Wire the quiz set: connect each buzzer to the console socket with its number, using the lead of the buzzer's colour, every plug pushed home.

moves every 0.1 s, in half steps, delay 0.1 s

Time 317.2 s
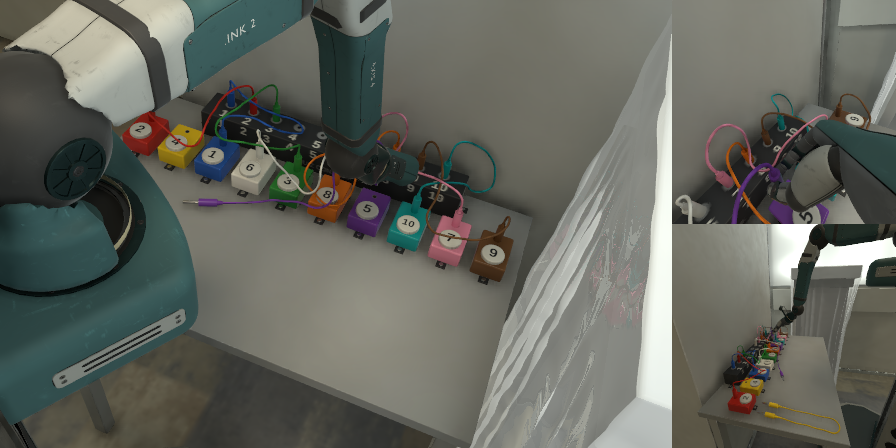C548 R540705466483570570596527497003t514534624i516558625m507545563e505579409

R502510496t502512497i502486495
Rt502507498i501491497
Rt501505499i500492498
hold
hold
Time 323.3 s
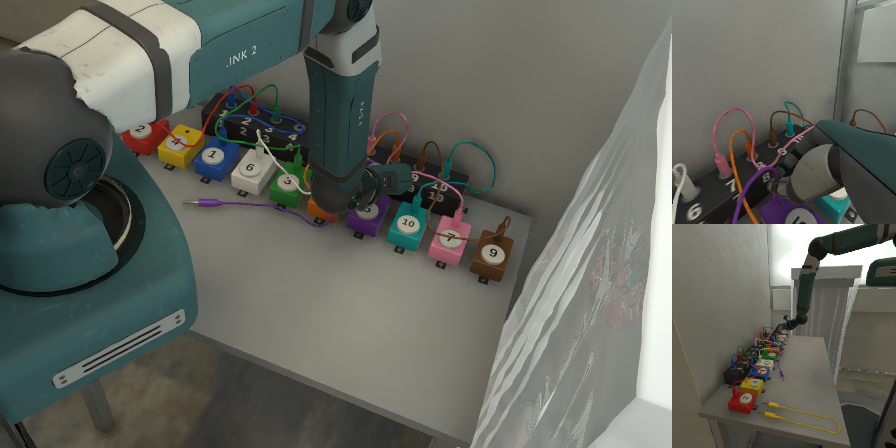C548 R539710465491571570599500513000t515538624i517554626m506544571e505589409

R500512500m500500497
R500520500
R500528498m500500497
R498532498
R498534496m500500497
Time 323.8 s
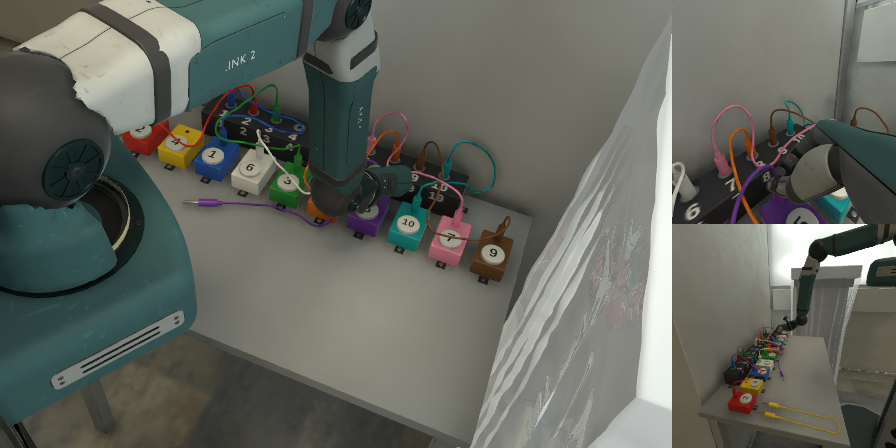C548 R540712465491570571599500513000t517538625i516554626m506544567e505591409

R500524498
R498520496m500500497
hold
hold
R498510496m500501499
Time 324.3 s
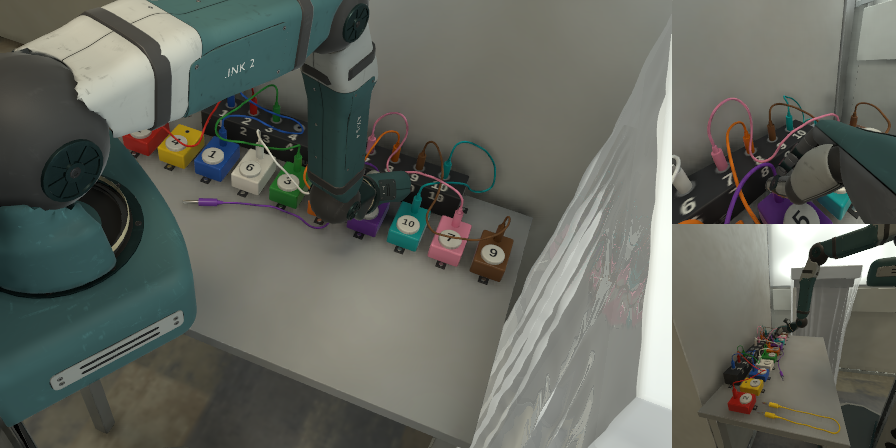C548 R540715465491570571599499513000t518538625i516554625m506544563e505594409

R498504496t498509497i501492497m500500502
R498504498t498499499i500503499m500499507
R500502496498500500500t498491500i499510500
R501488482498502500500t498490500i499511500m500500508
R502468466500504500500t498491500i499510500m500500505
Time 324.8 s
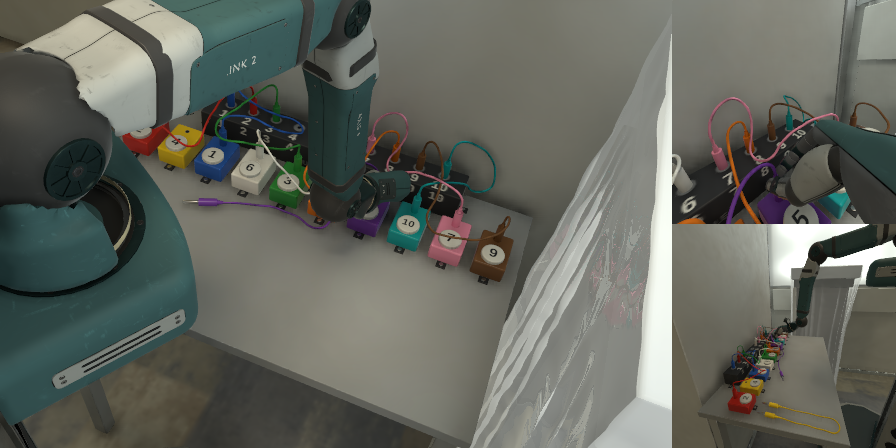C548 R539714465491571570599500513000t517536624i516558625m506543568e505593409

R499448450500506500500t499496500i499504500m500499503
R493436438498506500500m500500502
R483424431492500496500i500499500
R468420429484492491500t500501500
R437432449479480487500
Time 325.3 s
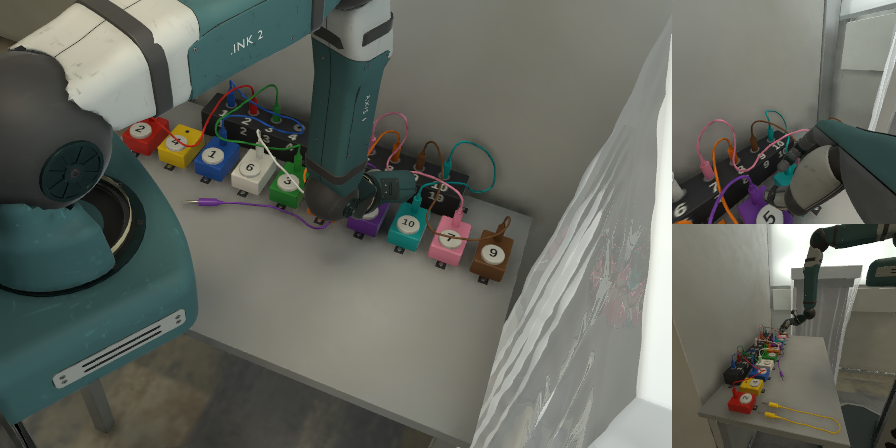C548 R538700450494573568600499509013t515527624i515566625m506543574e509577405

R409452477475468487500
R392480509473458485500
R386504534471448483500
R382516546471442481500
R378516550473440479500
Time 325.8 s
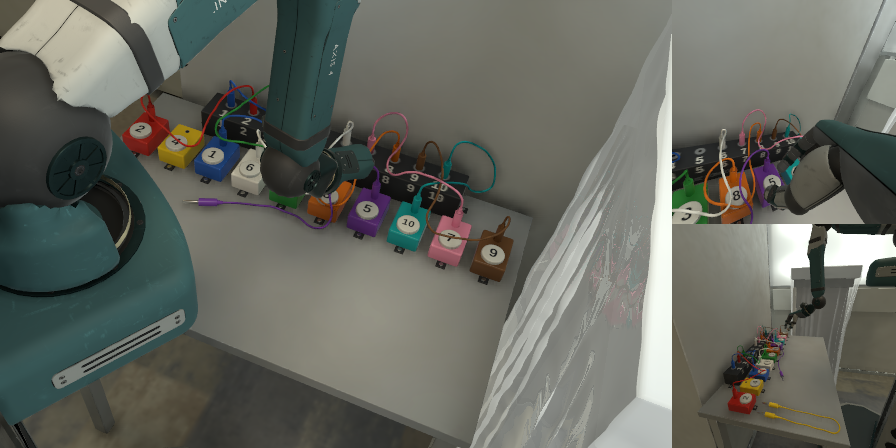C548 R515691445488587547591491540012t515528624i515566625m506544574e499561409

R376516550475438477500
R376516548477438477500
R374516548479438479500
R376520546481440479500
R384534542485444481500
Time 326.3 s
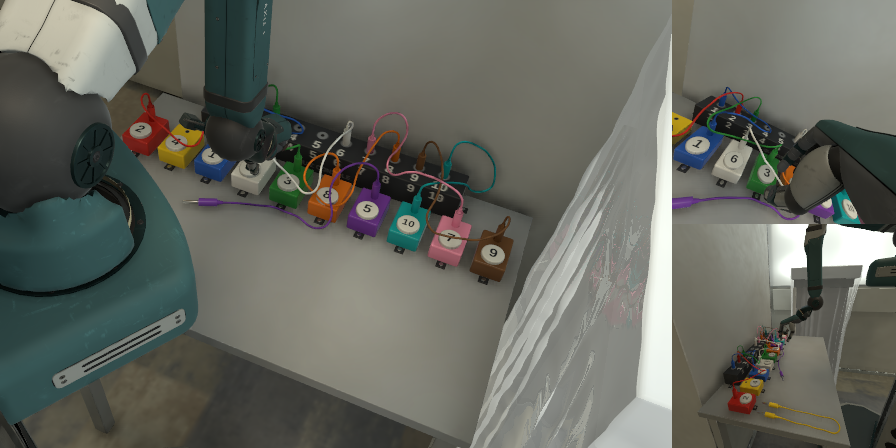C548 R484696456489598519553490584012t515528624i515566625m506544574e478560420

R396552537487450483500
R427568526491464486500
R461576514496478492500
R480568505498490496500
R492550500
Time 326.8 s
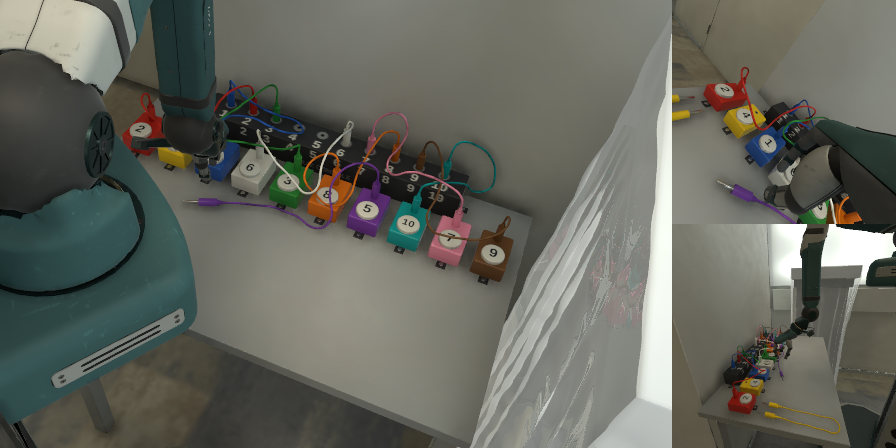C548 R464711463499600506516495599012t515528624i515566625m506544574e463572426

R496528500
hold
hold
hold
R500518502
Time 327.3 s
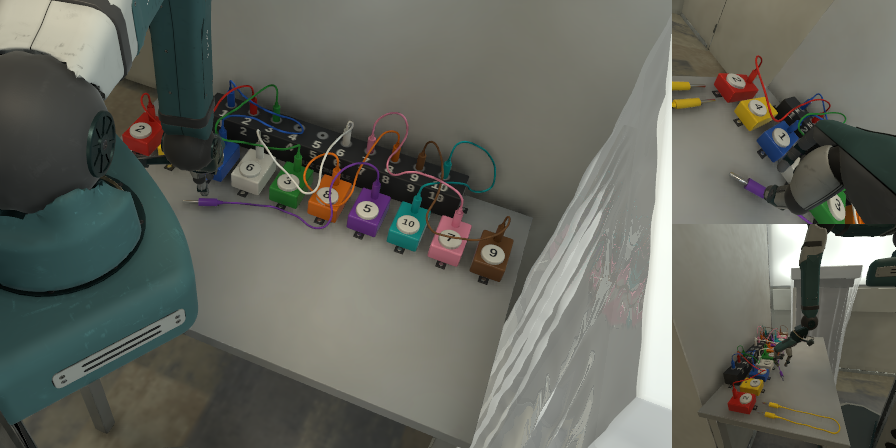C548 R463718463499600505514495599012t515528624i515566625m506544574e462579427

R500536502
R500548502
R500548502
R500540500
R500528500
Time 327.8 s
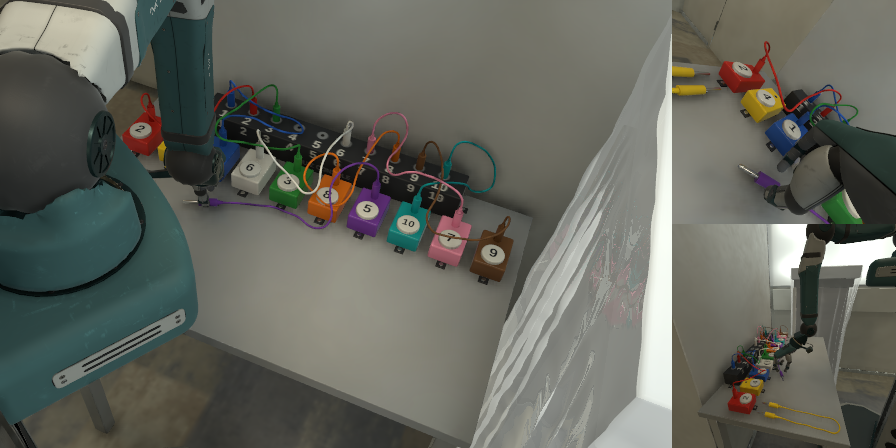C548 R463727464499600505514495599012t515528624i515566625m506544574e462588428

R500516500
hold
hold
R504504498503520514500t500501500i500499500
R506502498507538528500t501507499i501494499m500500499
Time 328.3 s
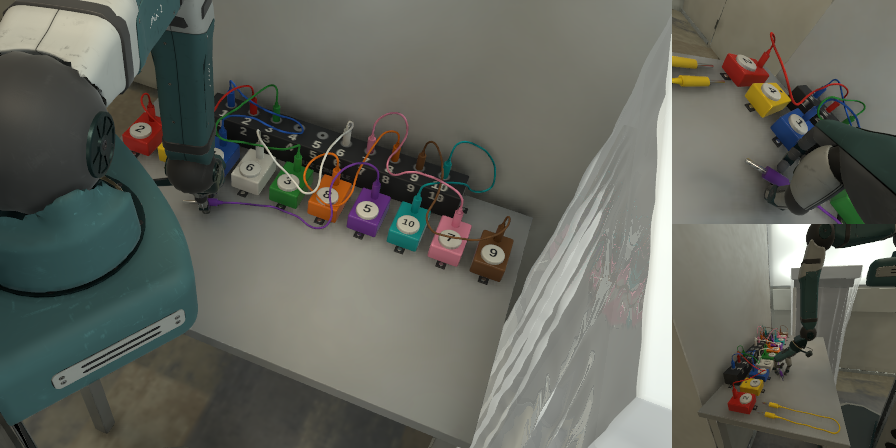C548 R462730464499600505514495599011t515529624i515566625m506544574e462591427

R506502498512542531500t502513497i501488497m500500497
R506502496514540531500t502516495i502485495
R506502494516538531500t501510497i501491497m500500497
R506502494517536529500t500507498i501493498m500500497
R504502494519534529500t500506499i501494499m500500497
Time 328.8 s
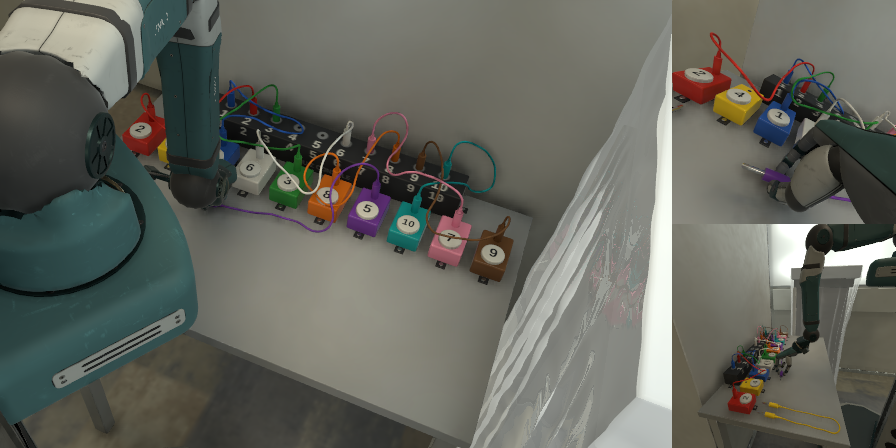C548 R463730464476595520550495587002t515535623i516560624m506544571e464595427

R504504494521530527500t501505499i501495499m500500497
R504504494523526525500t501504499i501496499m500500497
R504506494523524525500t500502499i500498499m500500497
R502508494525522523500t500500499i500499500
R502508494525518521500t500499500i499500500
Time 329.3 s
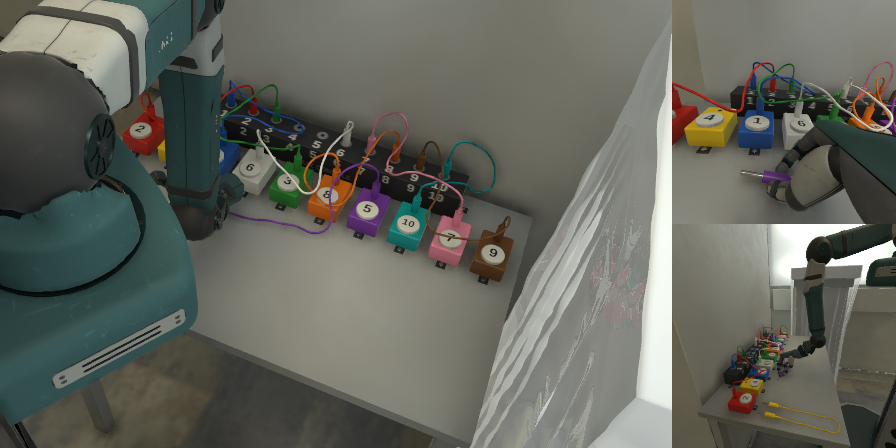C548 R463730463462581545572495569003t515535624i516561625m507544567e465604425

R502506496515512513500i500499500m500500501
R502504500506504504500t499500500i500497499m500500502
hold
Rt498501500
Rt499501500
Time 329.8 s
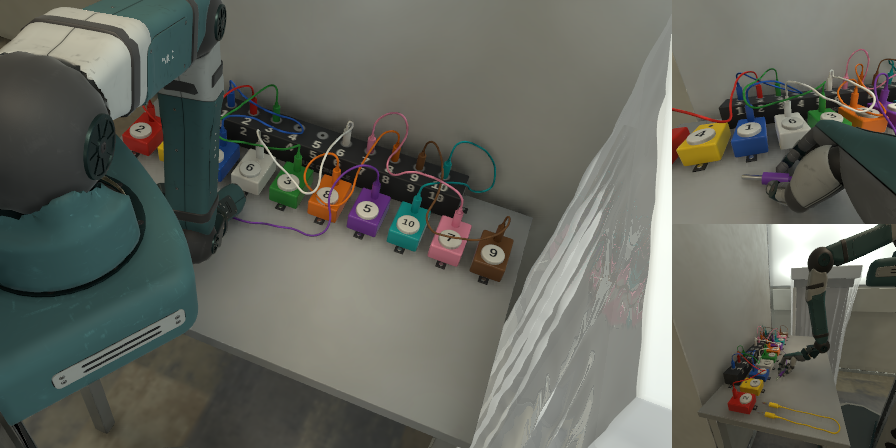C548 R463731463459570558579495562004t516534623i516561625m507544567e465610423

Rt500501500i500499500
Rt500499500i500501500
hold
hold
Rm500500499
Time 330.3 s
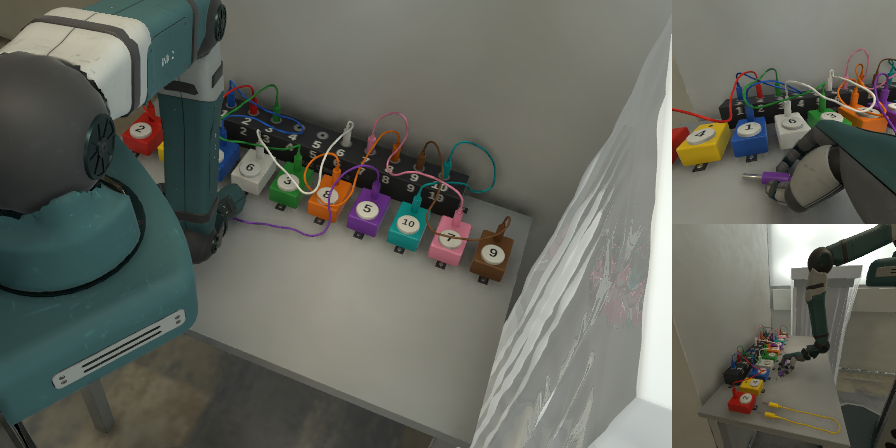C548 R463731463459570558579495562004t517534623i516562625m507544567e466610423

hold
hold
Rt498496501i500498501m500500507
R500502500
Ri500497500
Ri500496500
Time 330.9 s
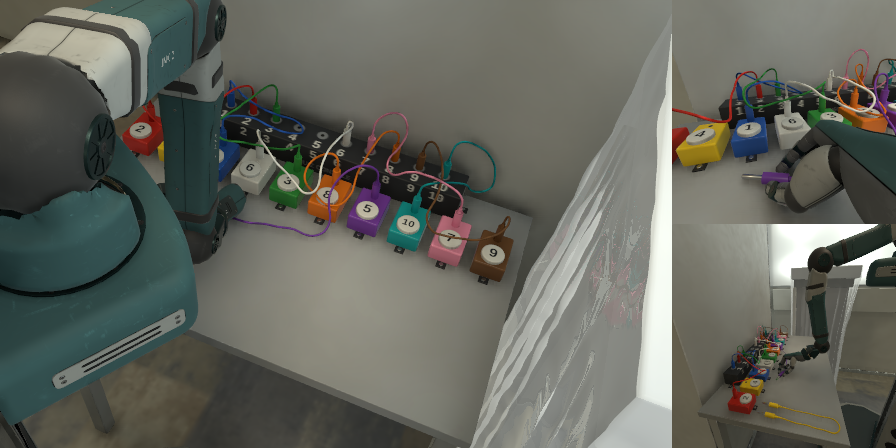C548 R463731463459570558579495561005t517533623i516561626m507544573e466610423

Rt499503499i501494498
Rt500509498i502489496m500500497
Rt500514496i503485494
Rm500500497
Rt500514495m500500497
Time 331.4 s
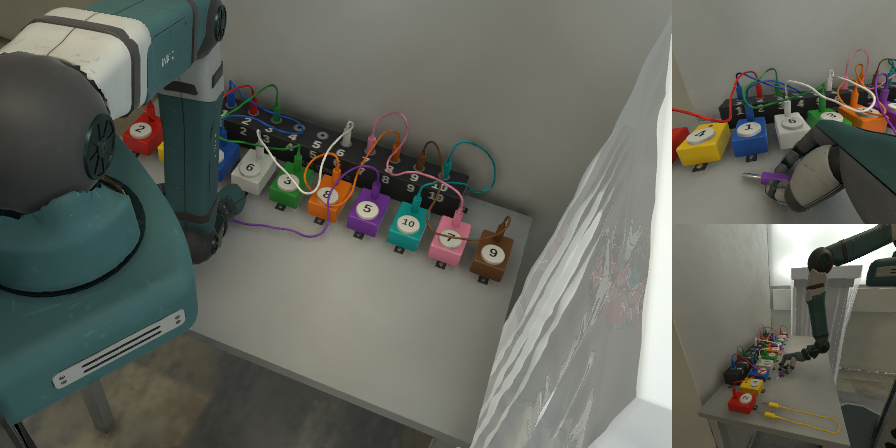C548 R463731463459570558579495561002t517534623i516558625m507544571e466610423

Rm500500497
Rt500513496m500500497
Rm500500497
hold
R500490500m500500497
R500470500
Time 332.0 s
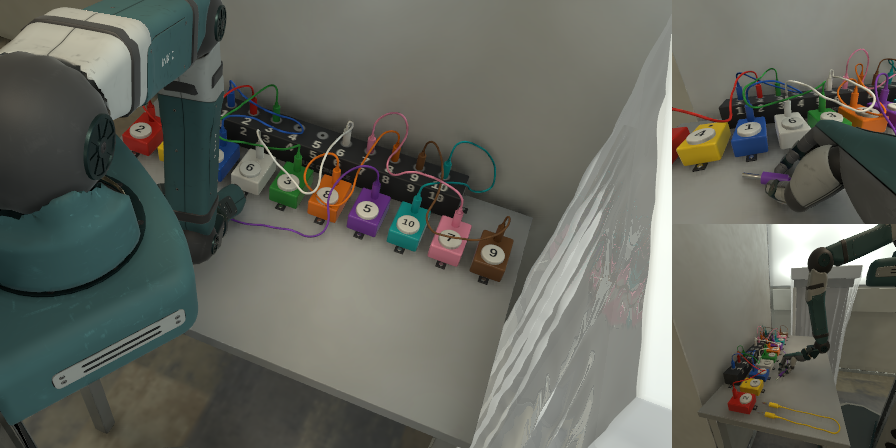C548 R463731463459570558579495562002t517534623i517558625m507544567e465610423

R502444502498496494500t500509497i501491497m500500497
R502422502497490484500t500505499i500496499m500501498
R508406504497484470500t500506498i500495498
R522396505496478460500t500508498i500493498
R538400504494478452500t501510497i501491497
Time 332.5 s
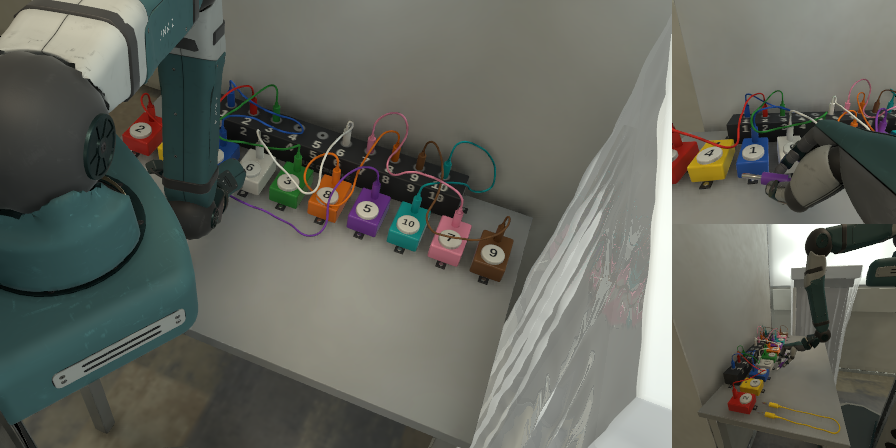C548 R464715463464576554573487567004t516533624i516559625m507545563e467593426

R552416503491480448500t501511497i502489497
R562434505489480448500t501513496i502487496
R568446507487482449500t501514495i502486495
R571454508487482449500t501512496i502488496
R569460511487480449500t501511496i502489496
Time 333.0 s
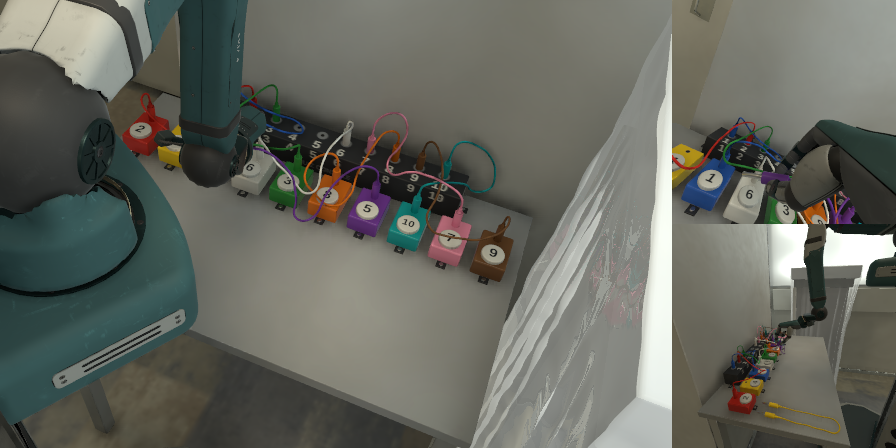C548 R480694464494590543547465581003t516534624i516558625m507545563e475570423

R567464521485480449500t501512496i502488496
R566468533485478449500t501514495i502486495
R561476549483476449500t501512496i502488496
R555484563483474449500t501514495i502487495
R548490578483472449500t501512496i502488496
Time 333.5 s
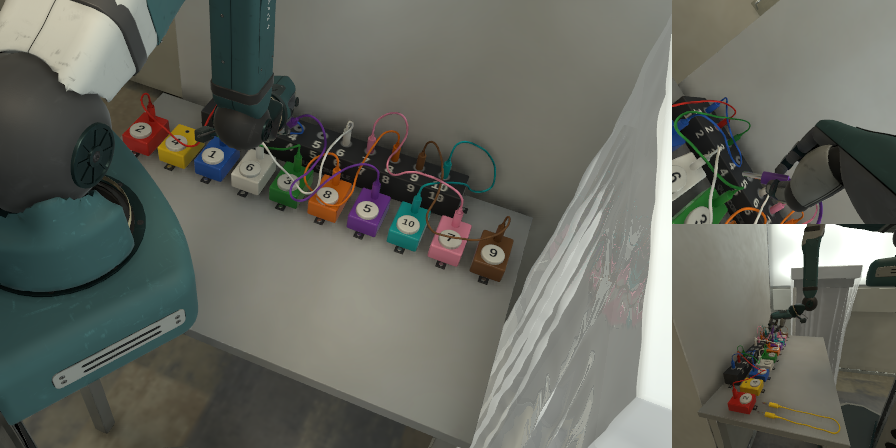C548 R499685471531589533511462592003t517534624i516558625m507545563e480560419

R540498588483470449500t501514495i502486495
R535514592486470451500
R533536590486472455500
R526556571490480466500
R512572539495488480500
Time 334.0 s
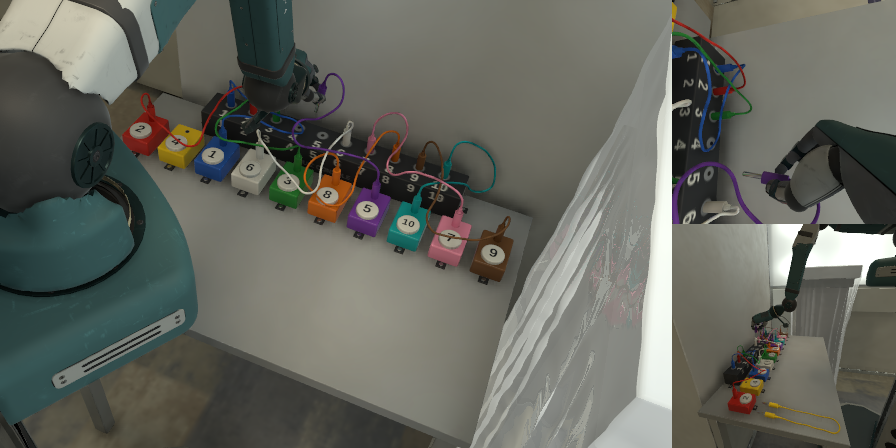C548 R511687494560572534472480594002t517535623i516558625m507545563e480569421

R501570512
R498558502
R498538500500500500500
R498518498t500509497i501491497
Rt500505499i501496499
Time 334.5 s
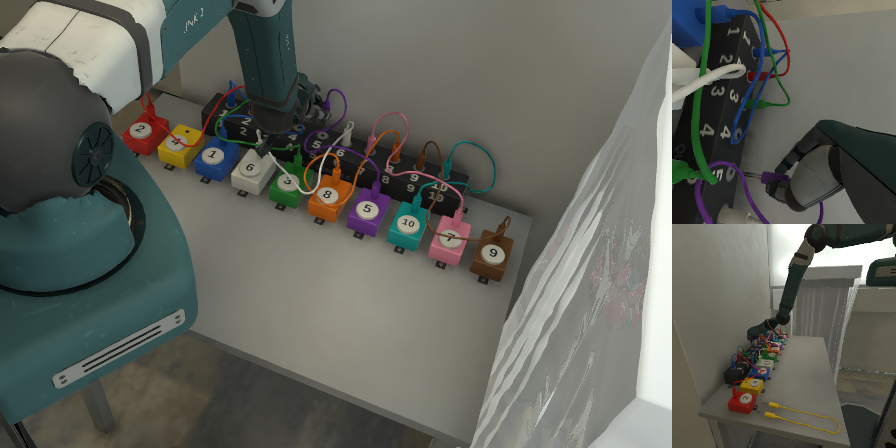C548 R513703500565568535465485593002t517535623i516558625m507545563e481587423

hold
R498500500
Rt501507498i501493498
R500502500
R500506502494498500500
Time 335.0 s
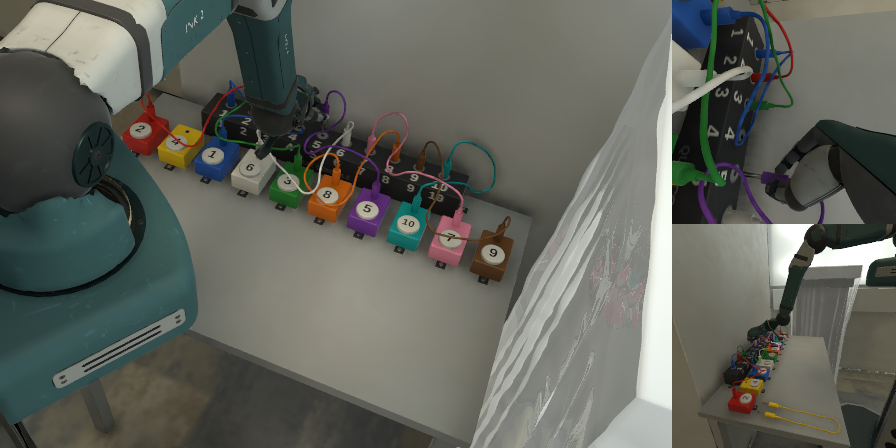C548 R513703500565568535465485592003t517534624i516559626m507545563e480587423

R498510502488498501500
R498512500490498501500
R498510500
R498512500
R500512500
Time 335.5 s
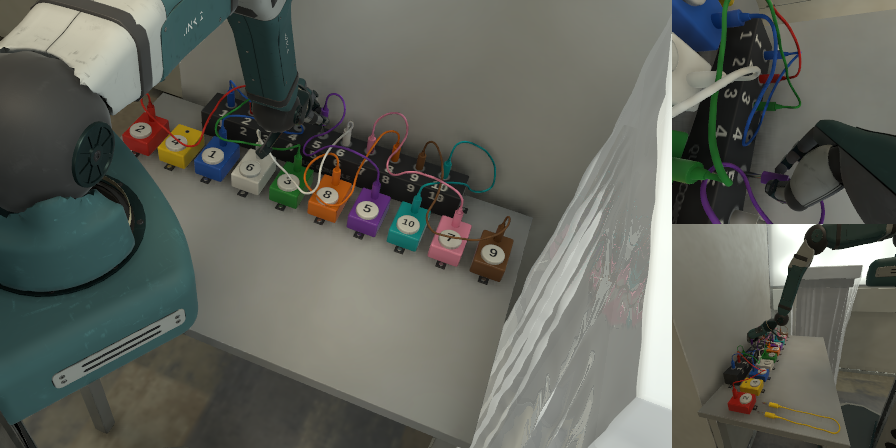C548 R513706500564570532464491593003t517534624i516559626m507545563e480588423

R500508498
hold
hold
hold
R500502500500500502500t500510497i501490497
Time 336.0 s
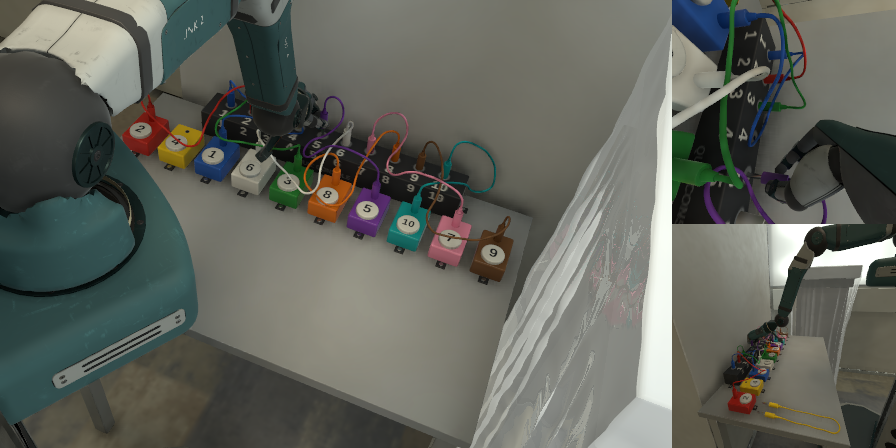C548 R513707500564570532464491593003t517534624i516559626m507545563e480590423

R500504502t500511497
R500508500
R500512500
R500514498
R500516498t502512496i502487496
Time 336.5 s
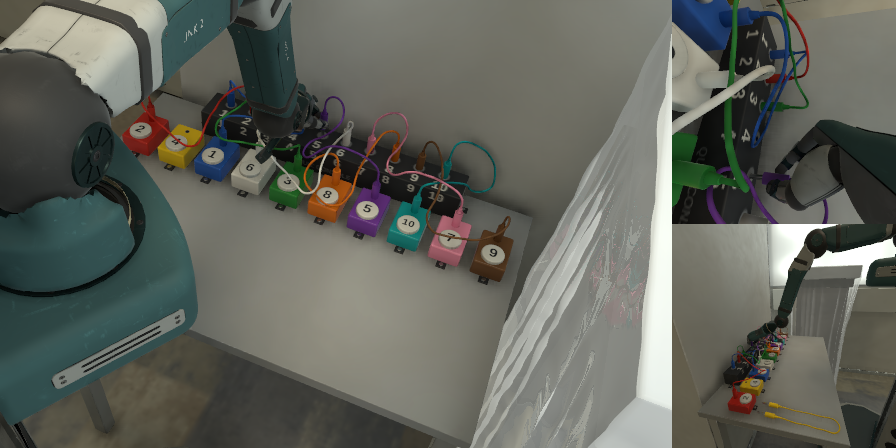C548 R513709500564570532464490593002t516535624i516559626m507545563e480592423

Rt503515495i503484495
Rt504517493i503482493
Rt504519492i504480492
Rt504521491i504478490
Rt504522491i504477490
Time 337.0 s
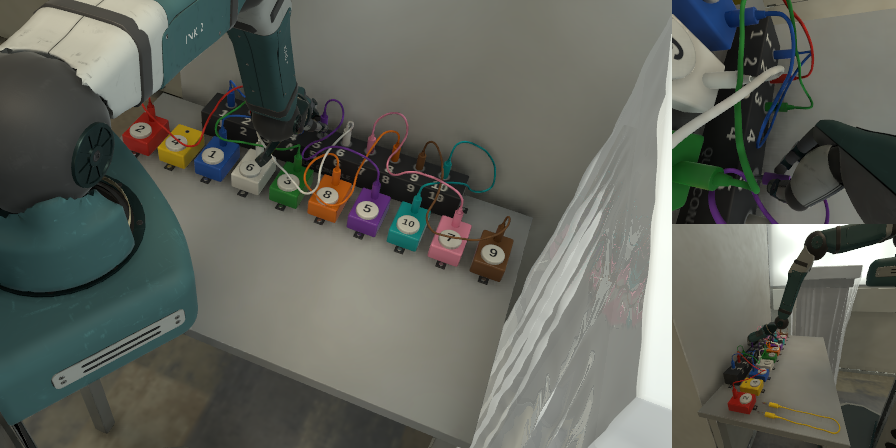C548 R513710500564570532464490593001t516536623i518558626m507545563e480593423

hold
Rt503516494i503484494
Rt501505499i501495499
Rt500499500i501501500
Rt500497500i500503500
Rt500497500
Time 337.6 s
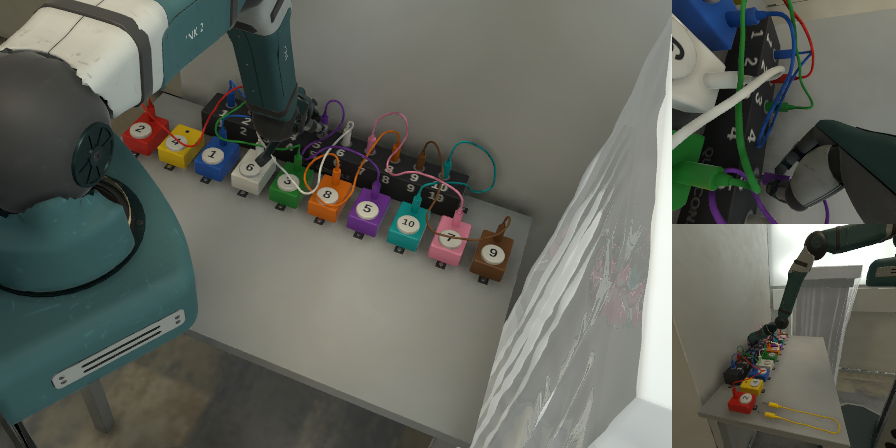C548 R513710500564570532464490593003t516534624i516560626m507545563e480593423

hold
Ri500501500
hold
R500496500500500500500i500502500m500498503
R502486500496498498500m500498505
R502476500490496497500t499499501m499499508
R504470502488494495500i499500500
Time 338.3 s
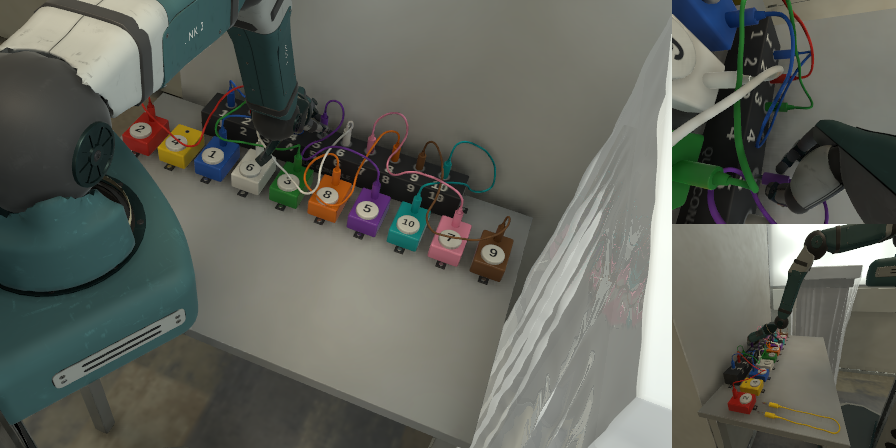C548 R513710500564570531464492593006t516532624i516563626m507543565e480592423

R502474500488494497500m500500504
R502484500t500499500m500500502
Rm500500502
R502500500500500500500m500500502
R500500500m500500502
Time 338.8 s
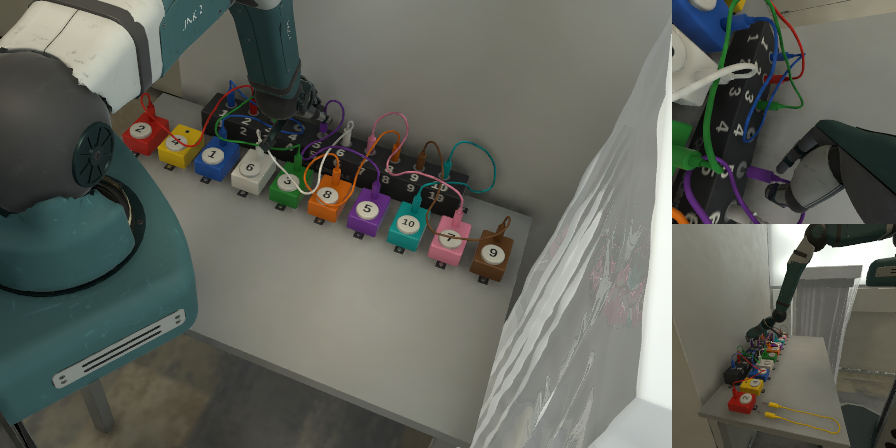C548 R513704500565571528460500592008t515531624i515563626m506543572e480585423

Rt500505500i501493500
hold
Rt500505500i501493500
Rt500505500i501493500
Rt500504500i501493499
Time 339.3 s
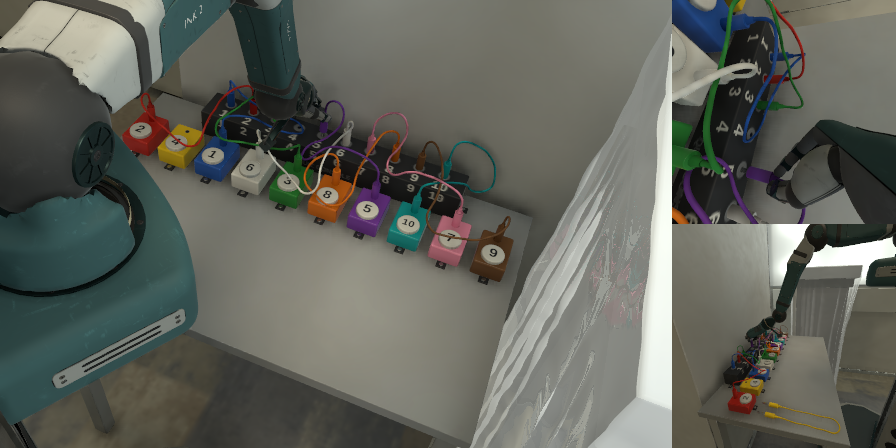C548 R513704500565571528460500592000t515535624i516557626m506543574e480585423

Rt500505500i500498499
Rt500504499i501494498
Rt501510497i502488496m500500498
Rt501514495i503482494m500500497
Rm500500497
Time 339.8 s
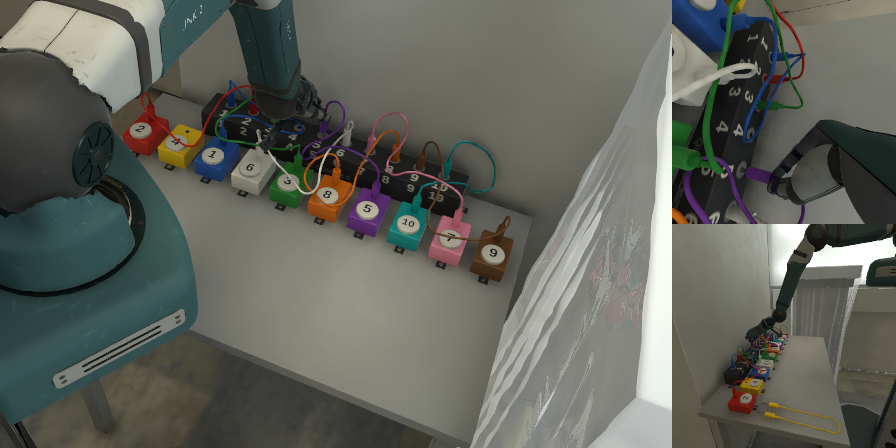C548 R513704500565571528460500592000t515538625i516554626m506543573e480585423

Rm500500497
Rt501514495m500500497
R502502500m500500497
R502510498
R502518498m500500497
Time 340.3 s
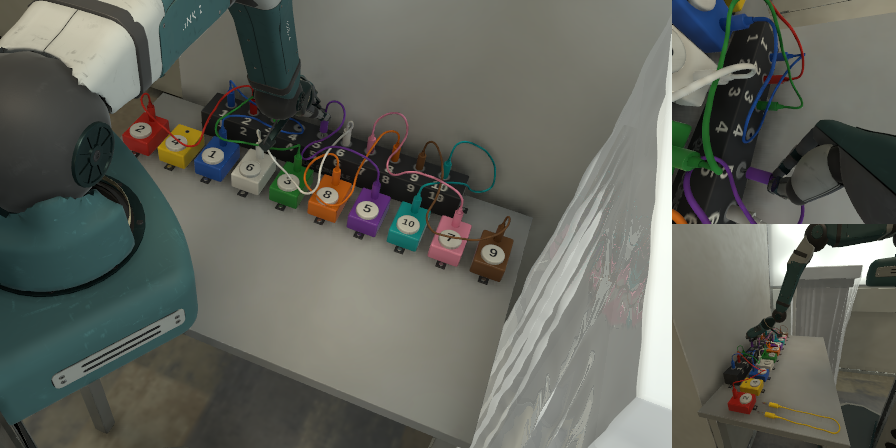C548 R513704500565571528460500592000t515538625i516553626m506543568e480585423

R502524498
R502532496
R502536496i503483494m500500497
R502540496
R502534498
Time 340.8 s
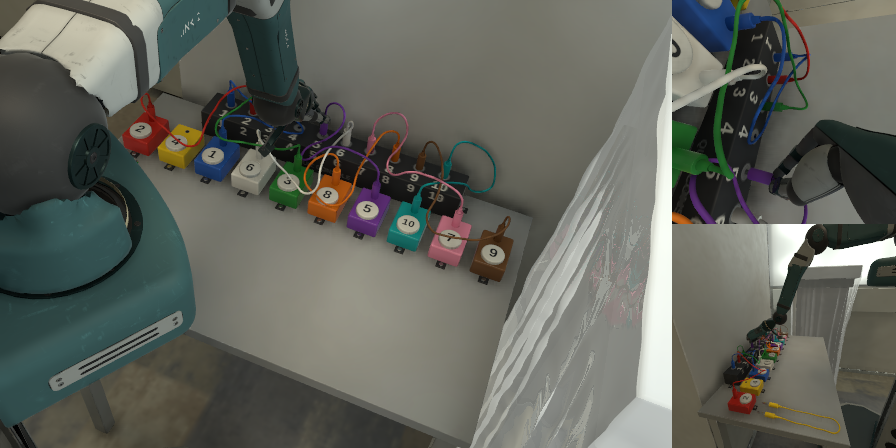C548 R513707500565570529460499592000t513538624i516553626m506543565e480588423

R502522496m500501499
hold
hold
R502512496i503485494m500501500
R502502496t503508497i501492497m500500503
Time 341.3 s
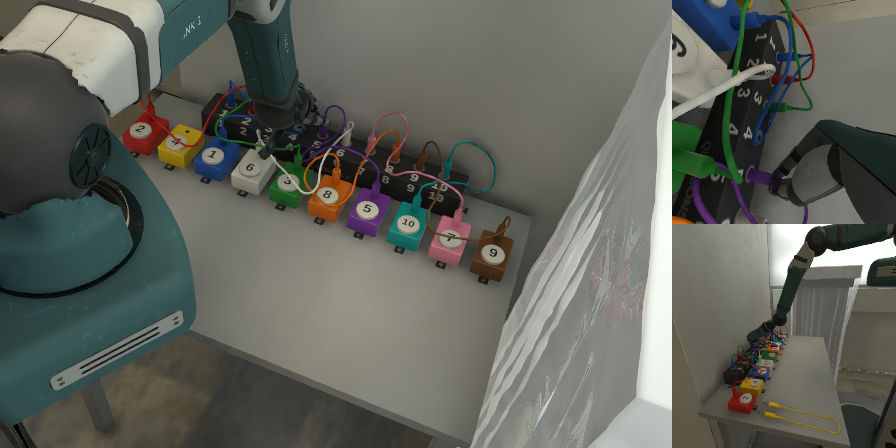C548 R513708500565570529460499592000t513537624i516553626m506544563e480590423

R504502496t502498499i499506500m500499507
R500502496t501491500i498511499m500498508
R488486491498498500500t501490500i499512499m500500505
R473468483500496500500i499511499m500500502
R458450470500494500500t500497500i499504500m500500502
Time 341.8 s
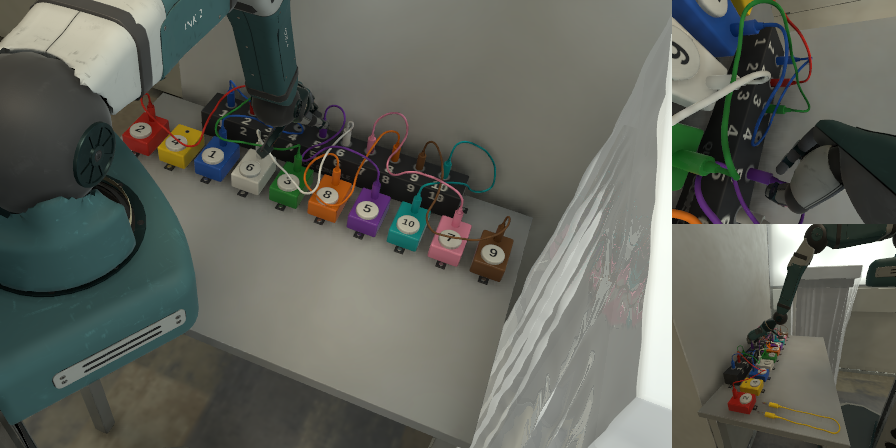C548 R511706498565571529459500591009t515530624i515564625m506543571e480587423

R450440452500494500500m500500502
R445436433500494500500i500498500m500500502
R438440421500494500500m500500502
R418462432500488500500
R397486451500484500500m500501501
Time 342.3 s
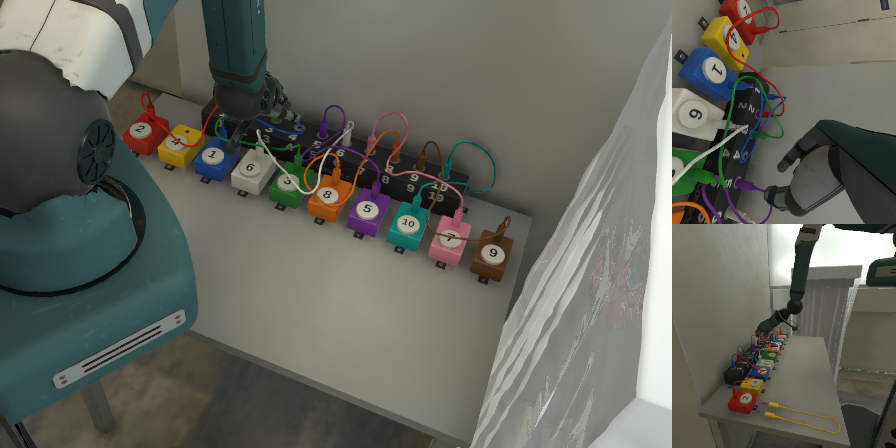C548 R496690483563571533454499589012t515528624i515566625m507543573e474566423

R384504472502480502500
R379512486502476502500
R377516488500474500500
R375516488500474502500
R375516488502474502500
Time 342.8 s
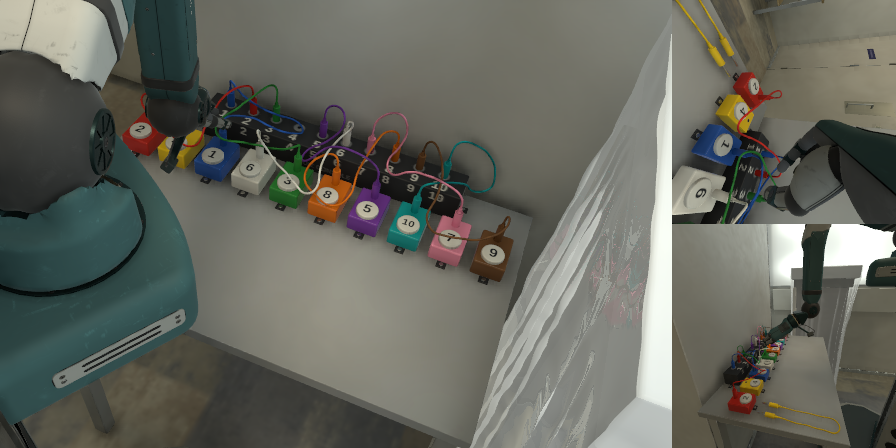C548 R464692477554570546436498577012t515528624i515565625m507544574e458564425

R373518488502474502500
R373516490502474502500
R375516490500474502500
R373516488500474502500
R375520488502474502500
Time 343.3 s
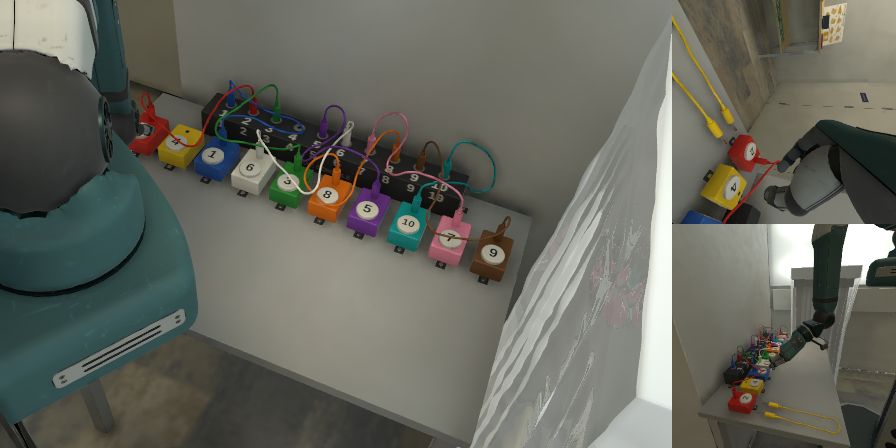C548 R431697474540571558420497559012t515528624i515565625m507544574e437569425

R389542490502478502500
R410566493500482502500
R442580493500490502500
R474584495500496502500
R492570496
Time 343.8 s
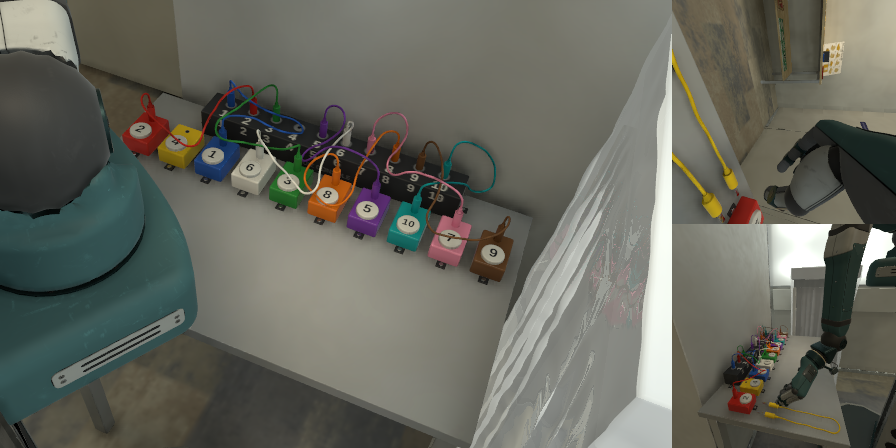C548 R408712473530570564411495546012t515528624i515565625m507544574e422583423

R496552496
R496528498
hold
R500500498500500500500
hold
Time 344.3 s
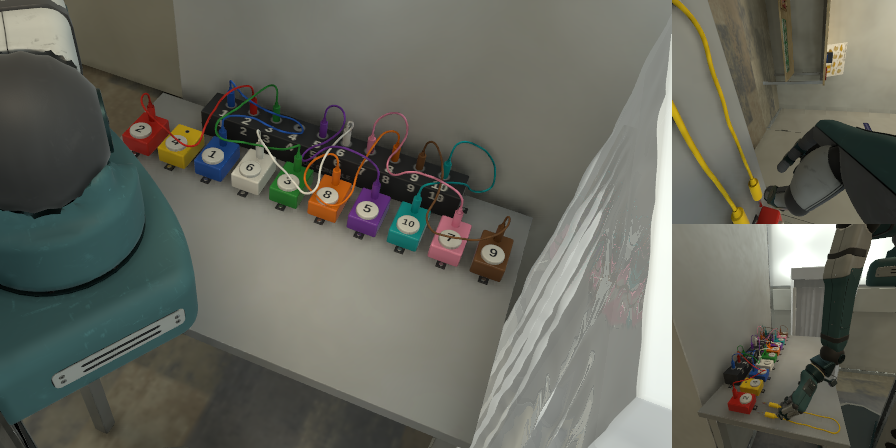C548 R407721472529571565411495546012t515528624i515565625m507544574e421595422

hold
hold
R507508516500502500500t500502500i500498500
R516518533500506500500t501506499i501494499m500500498
R518530537500506500500t500502500i500499500m499500500
R516536531500504500500t500499500i500501500
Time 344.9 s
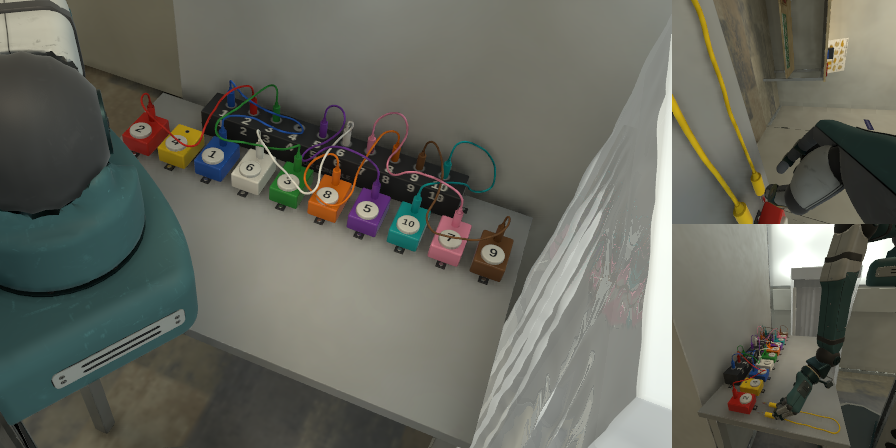C548 R410724477531571564413495548007t515531624i516562625m507544573e423597423

R509534518m500500501
R502528506
R500516500
R500506500500500500500
hold
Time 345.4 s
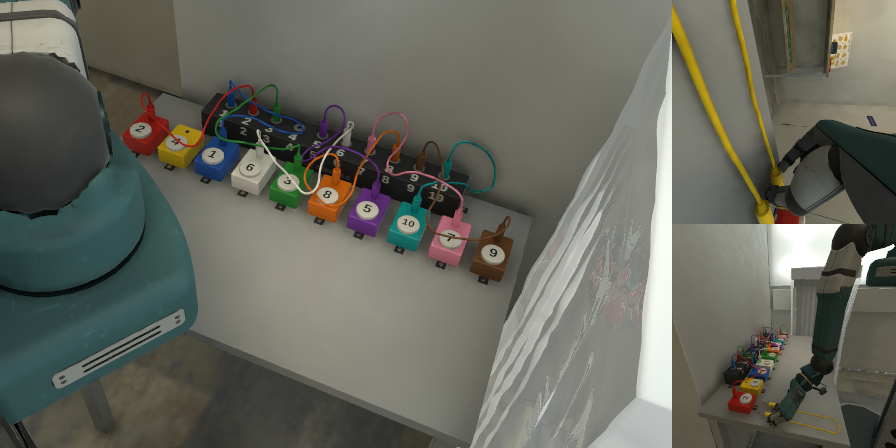C548 R411731480532570563413495550010t514530624i515564625m507544574e425605422

Rt502499501
Rt502503501i500497501
Rt502504501
Rt501505500i500496500
Rt502506500i501493500
Rt502506500i501493500
Rt502502499i500498499
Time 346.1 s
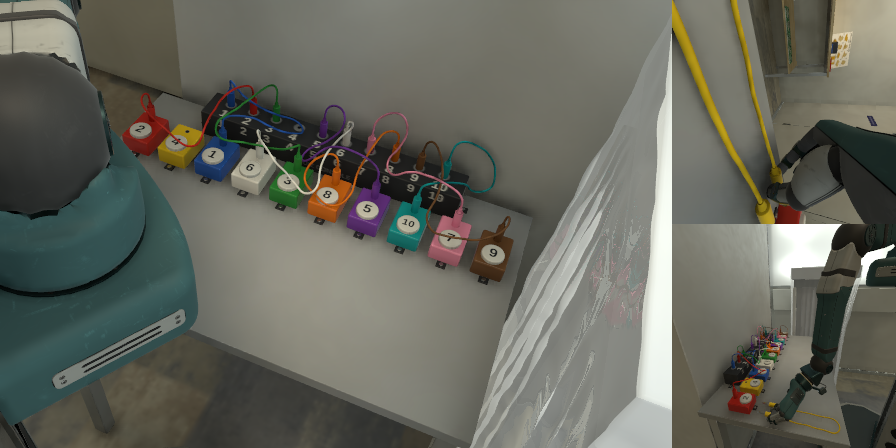C548 R411731480532570563413495550005t513533625i515561626m507544574e425606422

Rt502508497i501493497m500500499
Rt503514495i502487494m500500497
Rt503518494i503483493
Rt503516495m500500497
Ri503484494m500500497
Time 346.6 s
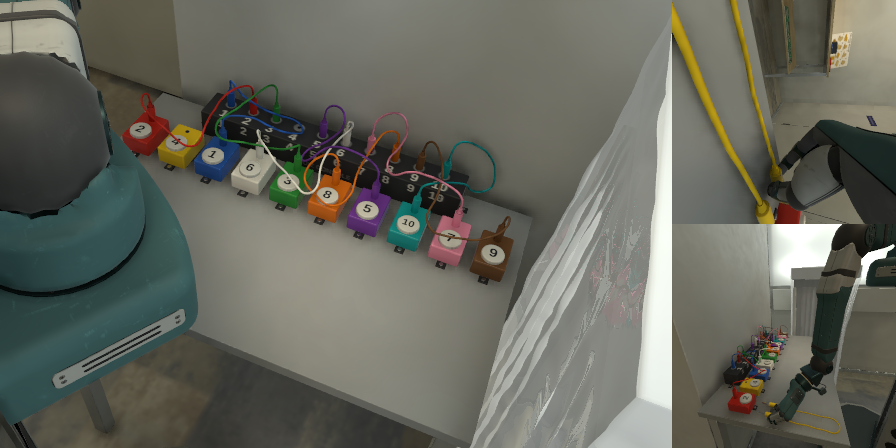C548 R411731480532570564413495550002t513534624i516559625m507544572e425606422

Rm500500497
Rm500500497
R498500494
R491498476500498500500t503517494m500500497
R484490457500494500500
R479468449500492500500
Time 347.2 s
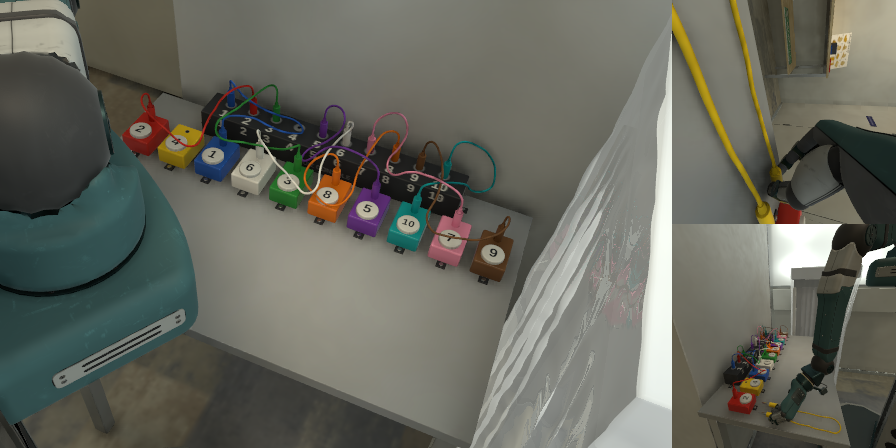C548 R410731478531570564413495549002t514535624i516559625m507544567e425605422

R482442451498494502500t503515495i502486495m500500497
R496412464495504510500t503516495i502484494
R515386475491518522500m500501498
R533378476486528533500
R543380470484536539500
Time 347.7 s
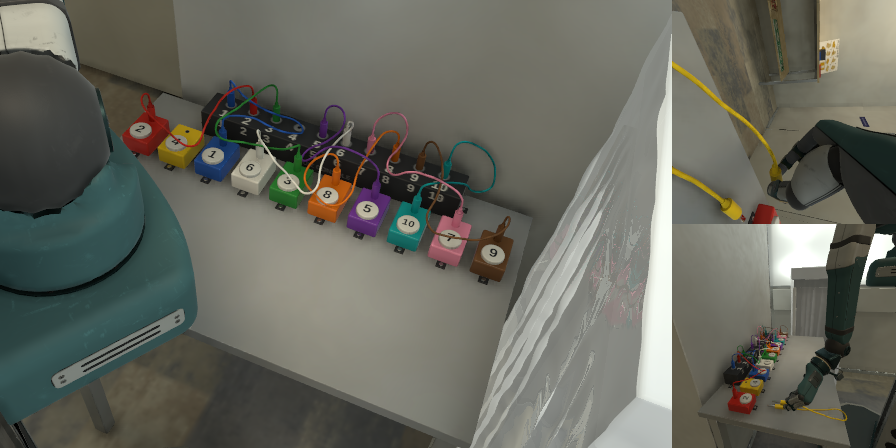C548 R408713467527575561415489551002t514535624i516559625m507545563e421585423

R546386466482540543500
R548390466482544545500
R548396466482544547500
R551402471484546547500
R558410489486550547500
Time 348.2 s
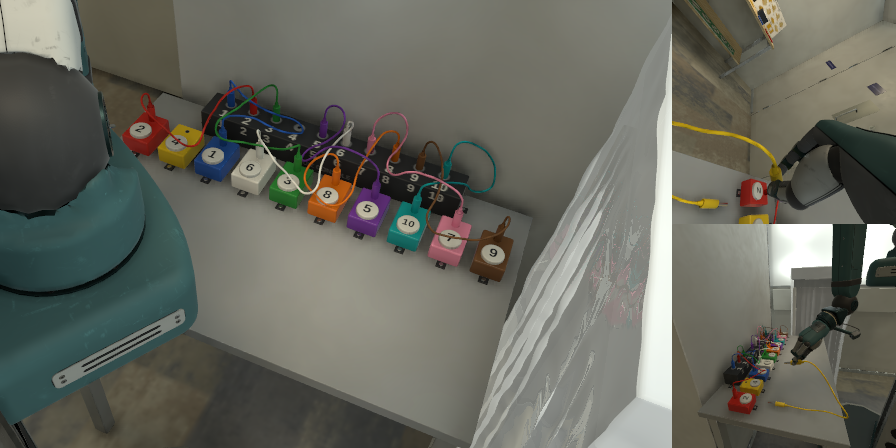C548 R419683457512591539447472580003t514535624i516559625m507545563e430554419

R563422511486552547500
R562454543488554547500
R562486573490554547500
R557512589492552546500
R551526592492550546500
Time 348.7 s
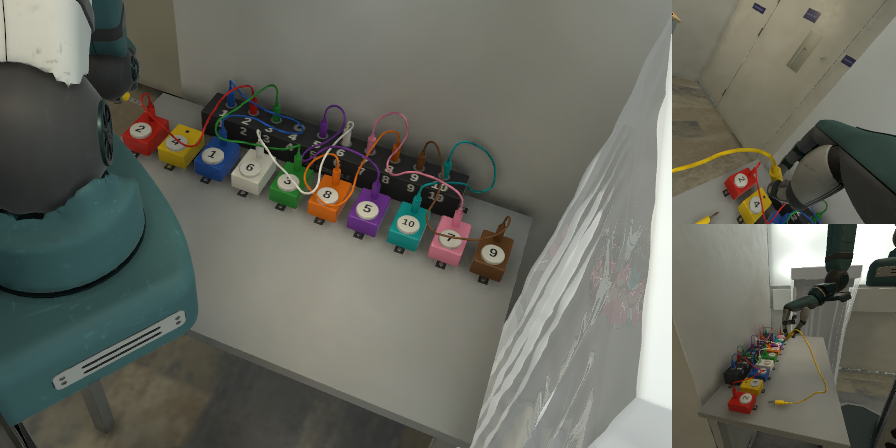C548 R432668464486595529504472596003t514535624i516559625m507545563e443539414

R547534594494548546500
R547538596496546546500
R547550596498544544500
R547566594498542542500
R540586576500538538500
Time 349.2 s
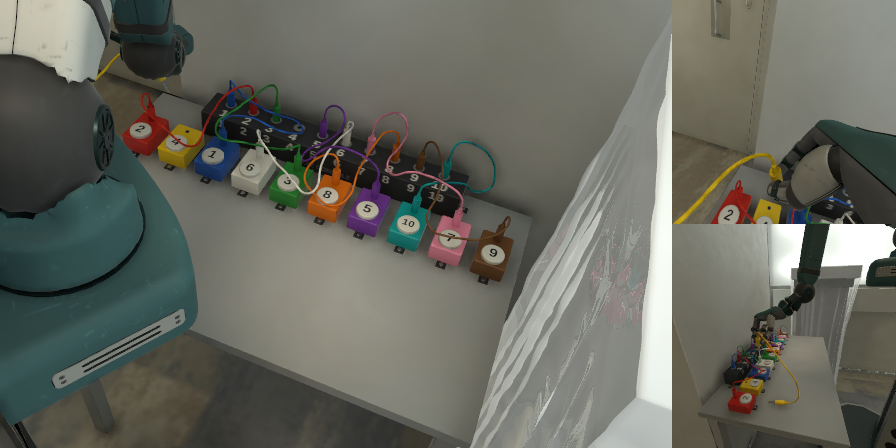C548 R443677490460584536554490584003t514535624i516559625m507545563e451553422

R533602556500532534500
R522602531501522522500
R513594511501512512500
R508576502
R506556500
